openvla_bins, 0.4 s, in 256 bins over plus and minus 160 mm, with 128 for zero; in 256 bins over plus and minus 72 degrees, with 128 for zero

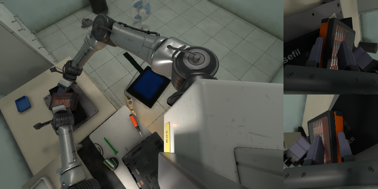R -489 -18 697, -57 76 30, -8 -42 90, 31. L -485 87 657, -67 -24 71, -3 -94 -35, 33. Base. Camera 728, 0 -36 -93

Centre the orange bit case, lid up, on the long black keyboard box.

128 128 129 128 128 128 73 128 128 129 128 128 128 77 128 128 128
